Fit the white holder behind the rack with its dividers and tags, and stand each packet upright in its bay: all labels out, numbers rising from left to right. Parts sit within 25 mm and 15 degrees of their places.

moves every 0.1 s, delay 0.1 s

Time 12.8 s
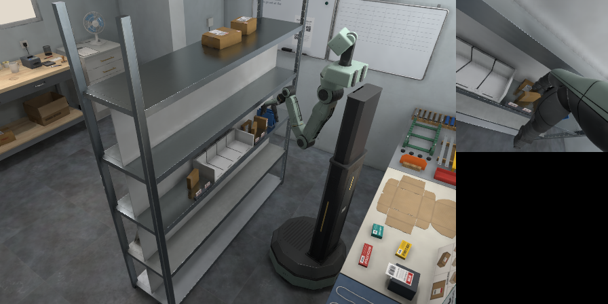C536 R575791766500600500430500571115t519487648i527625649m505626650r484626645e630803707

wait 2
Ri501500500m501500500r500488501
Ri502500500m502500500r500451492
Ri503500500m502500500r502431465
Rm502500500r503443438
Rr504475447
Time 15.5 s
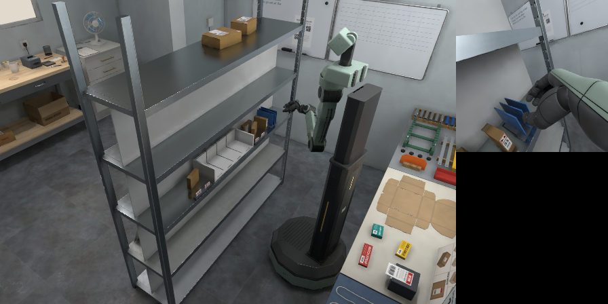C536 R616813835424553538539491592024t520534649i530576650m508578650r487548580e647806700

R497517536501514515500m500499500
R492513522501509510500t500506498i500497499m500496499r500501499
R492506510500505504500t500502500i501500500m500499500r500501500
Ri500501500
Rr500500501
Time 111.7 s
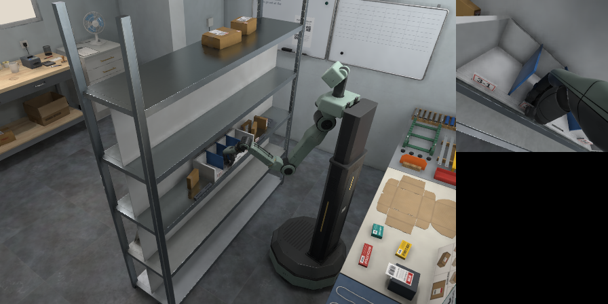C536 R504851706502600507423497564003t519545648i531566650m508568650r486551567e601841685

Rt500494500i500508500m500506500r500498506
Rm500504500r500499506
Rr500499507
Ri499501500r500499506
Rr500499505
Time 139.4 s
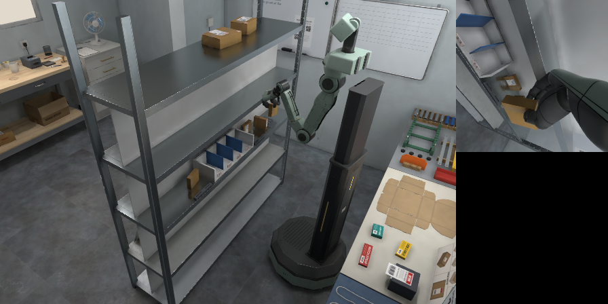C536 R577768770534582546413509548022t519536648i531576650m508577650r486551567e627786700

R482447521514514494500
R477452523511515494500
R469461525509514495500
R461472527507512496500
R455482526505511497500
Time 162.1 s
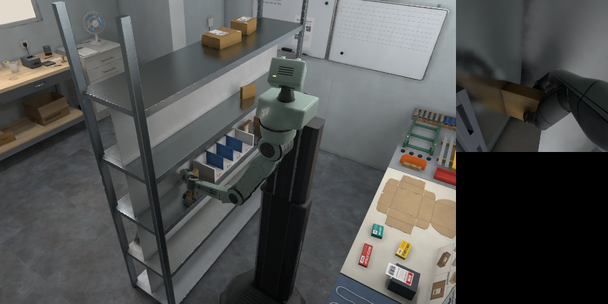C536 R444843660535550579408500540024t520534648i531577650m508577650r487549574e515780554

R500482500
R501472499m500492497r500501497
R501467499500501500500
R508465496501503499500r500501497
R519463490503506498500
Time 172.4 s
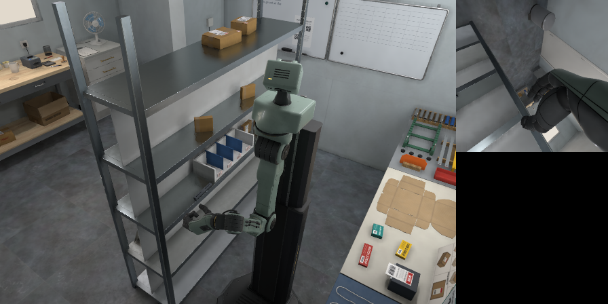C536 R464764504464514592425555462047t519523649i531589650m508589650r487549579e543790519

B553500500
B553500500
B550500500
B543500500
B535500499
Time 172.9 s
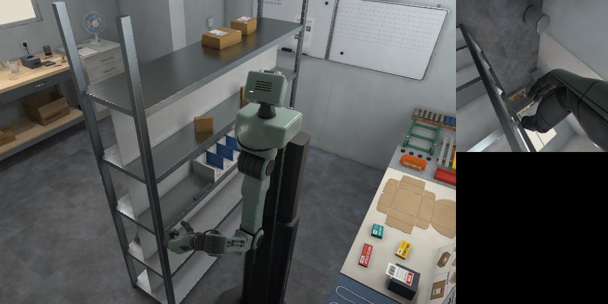C536 R447765480464514592425555463047t519523649i531589650m508589650r487549579e526790496

B524500499
B511500500
B504500498
B506500492
R501499501500499500500 B512500484
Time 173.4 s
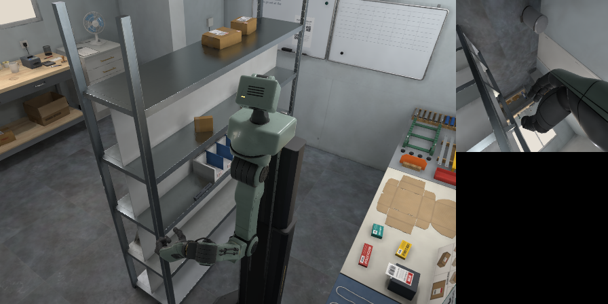C536 R442764474465514593425555463047t519523649i531589650m508589650r487549579e519790486

B518500476
B524499469
R498501499 B529499463
B534499459
B538498453
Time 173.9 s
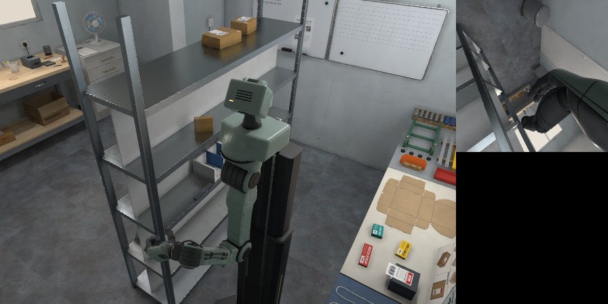C536 R431764474475514596422555471047t519523649i531589650m508589650r487549579e511790479

B542498447
B546498444
B549497440
B551497436
B552497436
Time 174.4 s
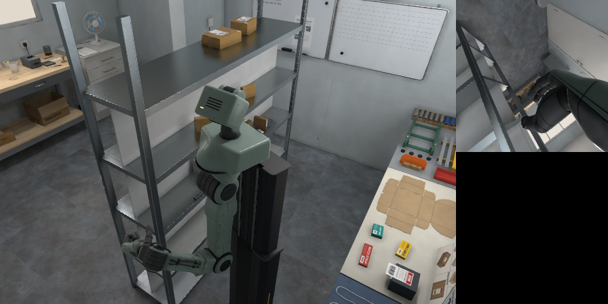C536 R410764478496514599417555489047t519523649i531589650m508589650r487549579e491790466

B553497435
B554496434
R499500501 B554496434
B553497436
B551497438
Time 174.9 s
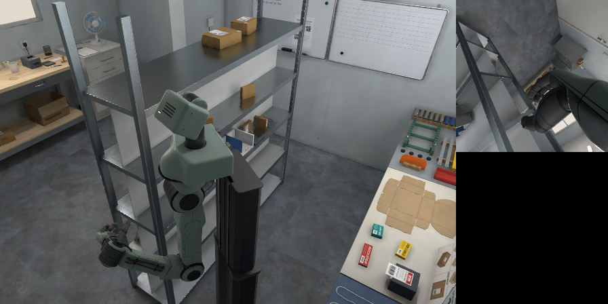C536 R387764488521514597417555510047t519523649i531589650m508589650r487549579e462790457

B548497439
B546497443
B543497448
B539498453
B534498459
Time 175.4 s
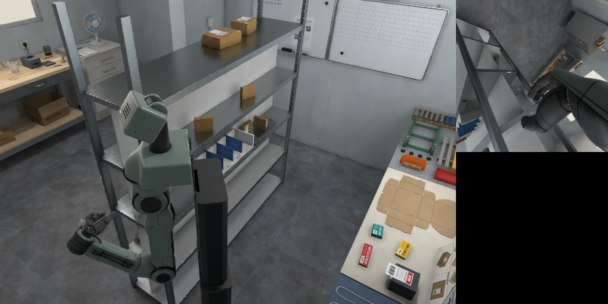C536 R370764502542514589422555529047t519523649i531589650m508589650r487549579e436790454

B530498464
B525498470
R501500499 B519499478
B514499484
B508499490
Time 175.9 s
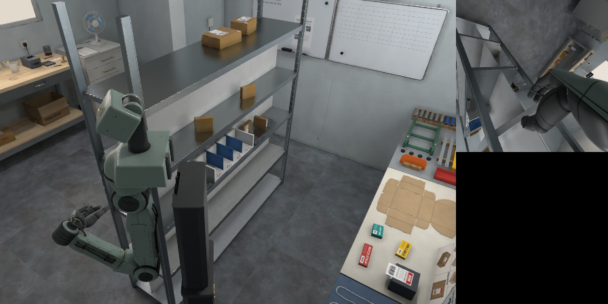C536 R362765510553514584425555538047t519523649i531589650m508589650r487549579e420790455

hold
hold
hold
hold
R499500500
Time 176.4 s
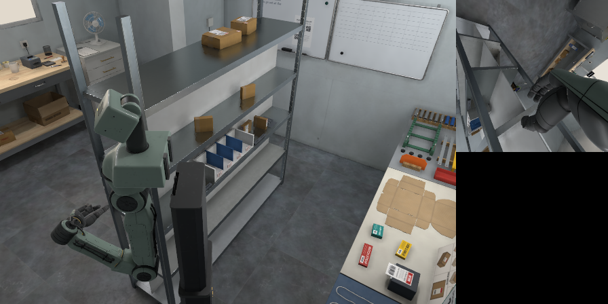C536 R362764511553514583426555538047t519523649i531589650m508589650r487549579e418790456

hold
hold
hold
B501500499
B506500496
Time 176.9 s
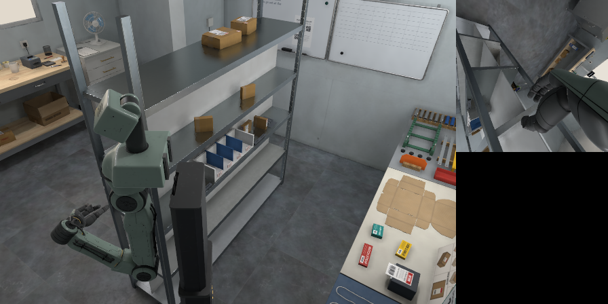C536 R362764511554514583426555539047t519523649i531589650m508589650r487549579e418790456

B513500491
B522500487
B530500483
B538500478
B544499472
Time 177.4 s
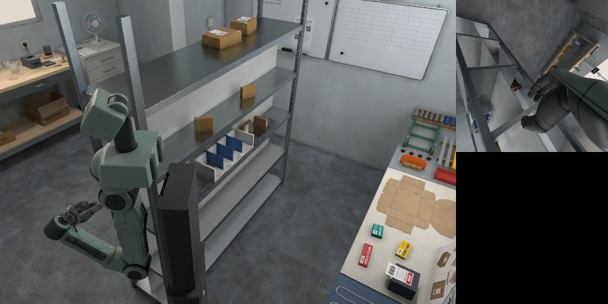C536 R354764516559514580428555543047t519523649i531589650m508589650r487549579e409790457

B549499467
B554499464
B557499460
R499500501 B560498457
R500500501 B561498455
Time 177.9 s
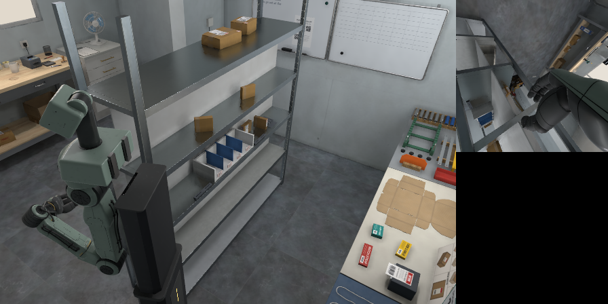C536 R334764529569514571435555553047t519523649i531589650m508589650r487549579e381790463

B561498456
B559498457
B556498458
B552498461
B548499465
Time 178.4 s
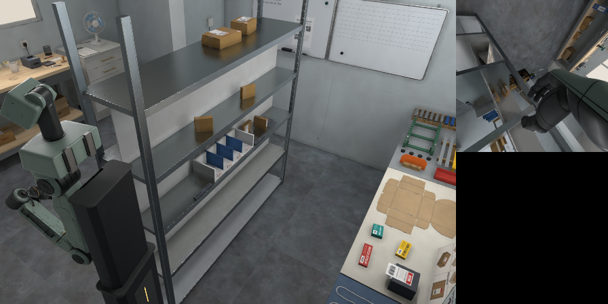C536 R315764548580514558445555563047t519523649i531589650m508589650r487549579e350790475

B542499470
B535499474
B527499480
B519500486
B511500492
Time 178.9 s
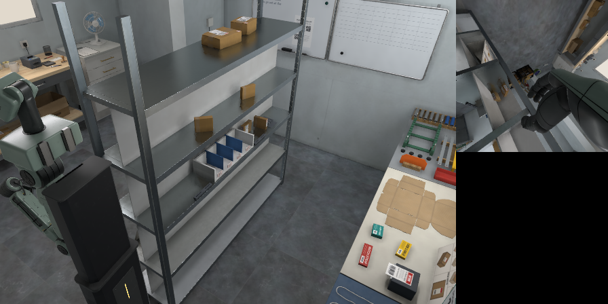C536 R305765562586514550452555568047t519523649i531589650m508589650r487549579e331790486

R501499498 B505500496
B507500498
B516500498
B527500499
B536500501
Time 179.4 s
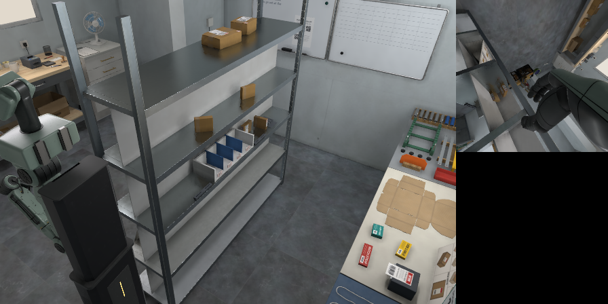C536 R301764564586514549452554569047t519523649i531589650m508589650r487549579e326790489

B543500502
R498501501 B549500502
B554500501
B557500501
B559500501
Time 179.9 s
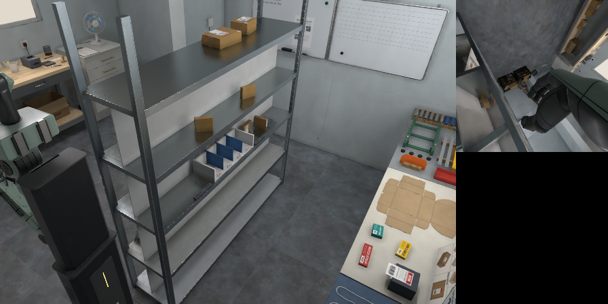C536 R277764576586514549452555569047t519523649i531589650m508589650r487549579e304790500

B559500501
B557500500
B554500500
B548500500
B541500500
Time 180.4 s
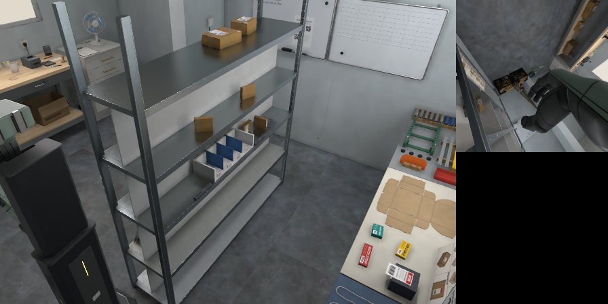C536 R248765591586514549452555568047t519523649i531589650m508589650r487549579e276790515

B533500500
B525500501
B515500500
B506500499
B503500496
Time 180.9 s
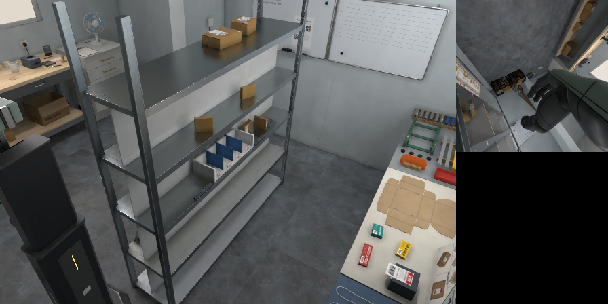C536 R235765598586514549452555568047t519523649i531589650m508589650r487549579e261790522

B506500492
B510500487
B515500483
B519500479
B523500475
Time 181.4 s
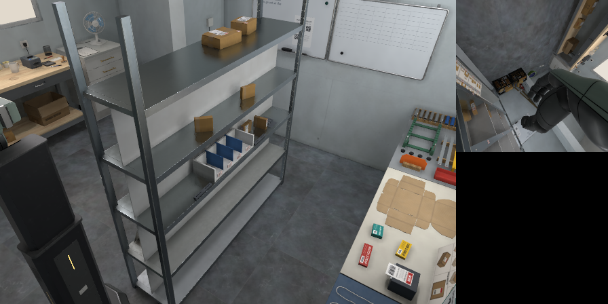C536 R235764602588514546455555570047t519523649i531589650m508589650r487549579e257790525

R501500500 B527499471
B531499467
B535499465
B539499460
B542498455
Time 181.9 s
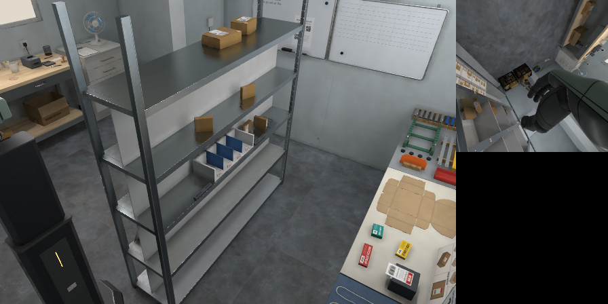C536 R232764615593514534464555575047t519523649i531589650m508589650r487549579e245790536

R500500501 B545498451
B548498450
B551498447
B554497443
B556497440
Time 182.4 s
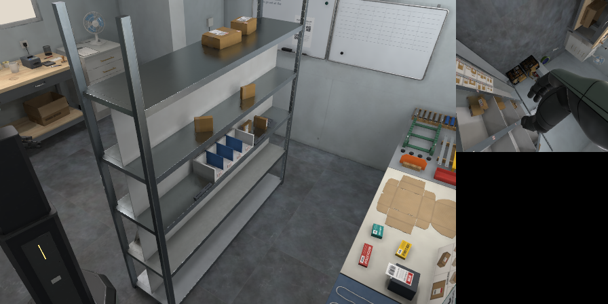C536 R231764637598514516479555581047t519523649i531589650m508589650r487549579e229790556

B558497439
B560496437
B562496434
B563496434
B564496433
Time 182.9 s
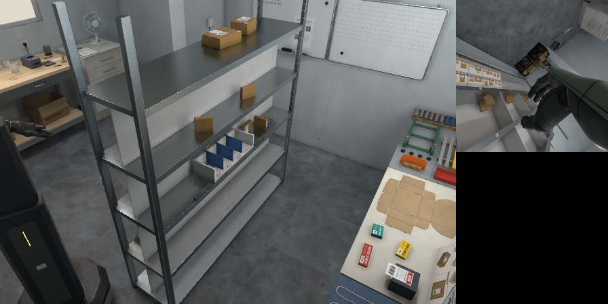C536 R235764664599514491500555584047t519523649i531589650m508589650r487549579e213790585

B566496431
B566495431
B566495430
B566495432
B566496433
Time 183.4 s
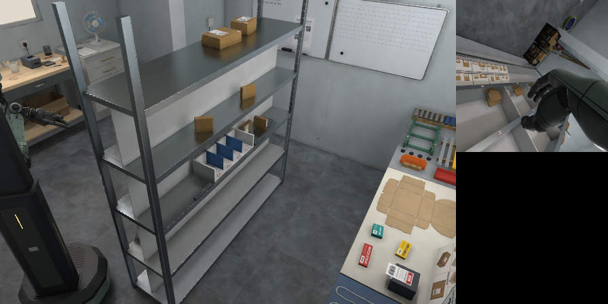C536 R247764691593514465522555581047t519523649i531589650m508589650r487549579e205790621

B565496433
R501500500 B564495432
B563495433
B562496437
B560496439
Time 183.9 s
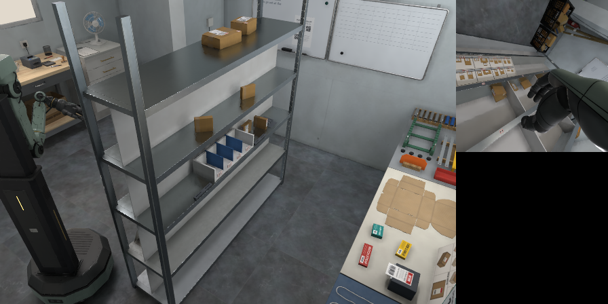C536 R266764714580514442543555572047t519523649i531589650m508589650r487549579e207790657

B558496439
B556496441
B553496445
B551497448
B548497452
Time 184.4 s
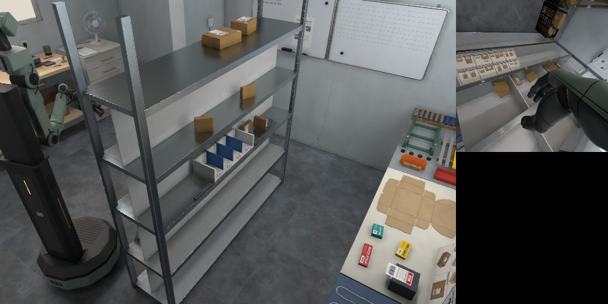C536 R287765729564514425558555560047t519523649i531589650m508589650r487549579e216790688

B545497455
B542498459
B539498464
B535498467
B531499471
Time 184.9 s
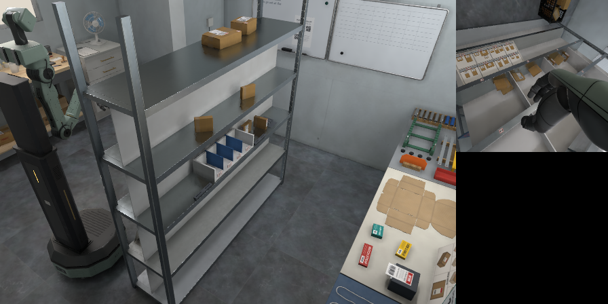C536 R305765737550514414568555549047t519523649i531589650m508589650r487549579e229790710

B527499476
B523499479
R499499500 B519499483
B515499488
R499500500 B511499491
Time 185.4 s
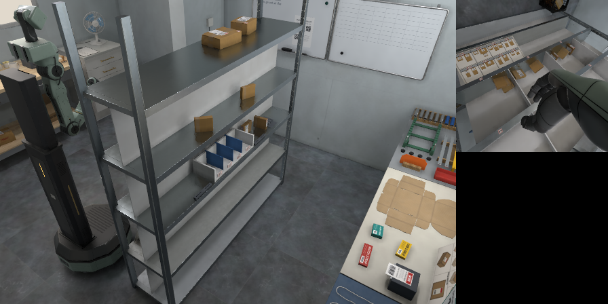C536 R315764741541514410572555542047t519523649i531589650m508589650r487549579e238790722

B507500494
hold
B506500498
B515500498
B527500501
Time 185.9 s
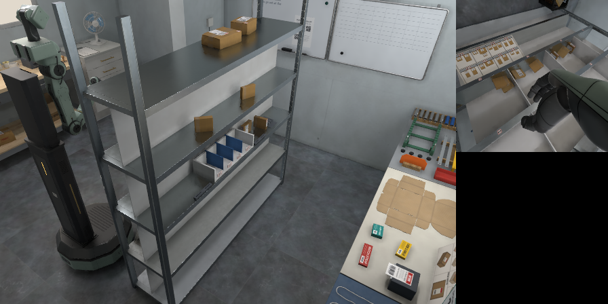C536 R317764742540514409573555541047t519523649i531589650m508589650r487549579e240790725

B537500504
B546500505
B551500505
B555501505
B556501505
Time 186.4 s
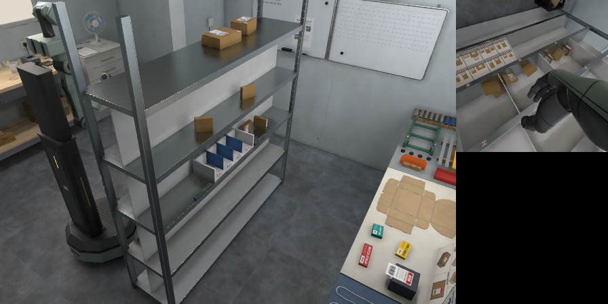C536 R331765762540514409573555540047t519523649i531589650m508589650r487549579e252790743

B555501504
B552501503
B546501502
B538501501
B528501501
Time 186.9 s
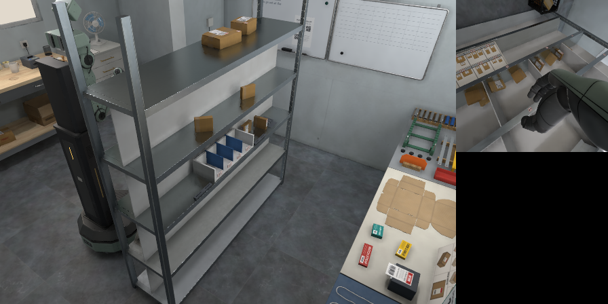C536 R346765787540514409573555541047t519523649i531589650m508589650r487549579e268790767

B517501500
B507501498
hold
hold
hold
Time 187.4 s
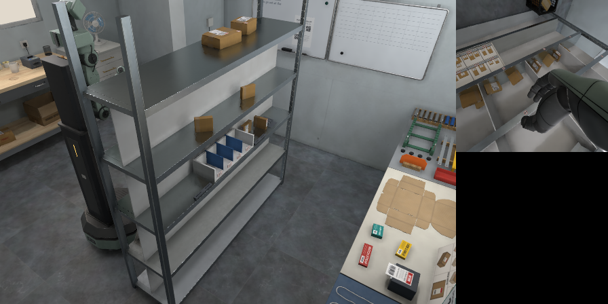C536 R349764791540514410573555541047t519523649i531589650m508589650r487549579e272790774

hold
hold
hold
hold
R495500506500495503500 B500500500
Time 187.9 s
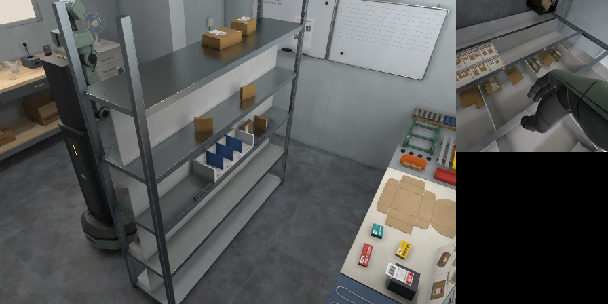C536 R349765791540514409573555541047t519523649i531589650m508589650r487549579e272790774

R491503514499489508500
R493512523498482512500
R499521528498477516500
R507525525497474519500
R514527520497473520500
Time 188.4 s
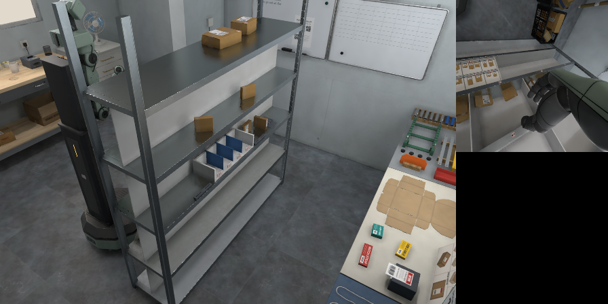C536 R348771803562522425545569557047t519523649i531589650m508590650r487549579e272790773

R517527514497473519500
R518525510498472518500
R515521508499471517500
R512517508500472515500
R509513507501477511500
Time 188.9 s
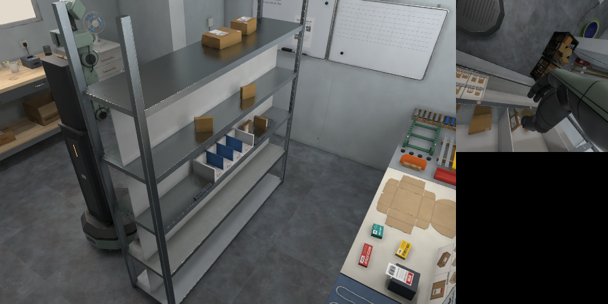C536 R357785811581544461487578561047t519523649i531589650m508590650r487549579e271790772

R506510506502483508500
R503506504501491504500
hold
R499500500
hold
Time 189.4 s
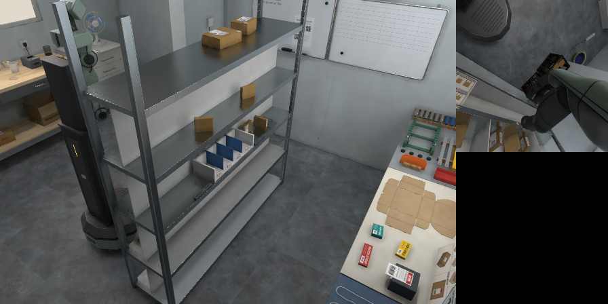C536 R360789814583552480467575557047t519523649i531589650m508590650r487549579e272790773

hold
hold
B502500500
B508500500
B516500500
B525500499
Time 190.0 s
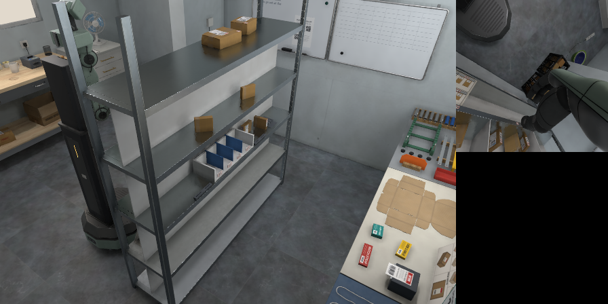C536 R360789815583552480467575557047t519523649i531589650m508590650r487549579e273790774

B533500499
B541500499
B547500499
B552500499
B555500500
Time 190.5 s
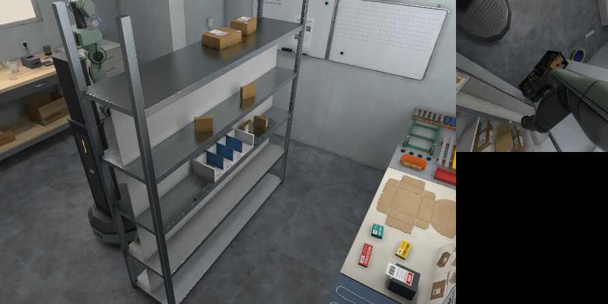C536 R371789832583552480467575557047t519523649i531589650m508590650r487549579e283790791

B559500500
B560500500
B561500500
B560500500
B558500500
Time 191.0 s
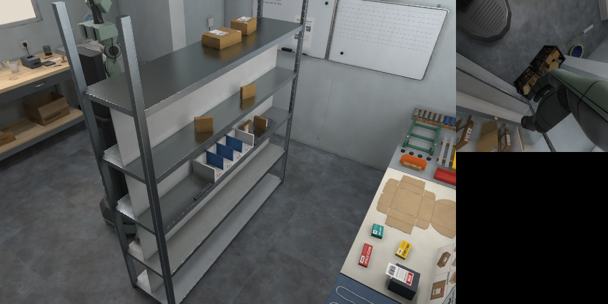C536 R389789859583552479467575557047t519523649i531589650m508590650r487549579e301790818

B554500500
B550500500
B544500500
B537500500
B530500500
